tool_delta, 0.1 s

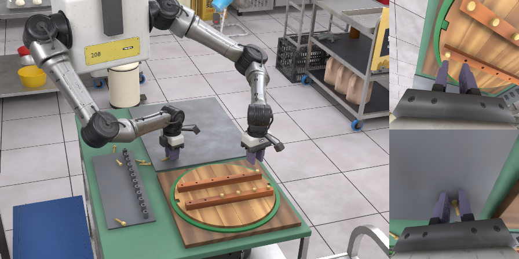R -72 1120 1699, 0 100 0, 52 0 -85, 20. L 226 1013 1523, 0 100 0, -85 0 -52, 24. Base. Camera 1982, 1 51 86, 100 -1 0

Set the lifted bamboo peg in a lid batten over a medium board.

R489501500500500500500 L500500500 B500500500
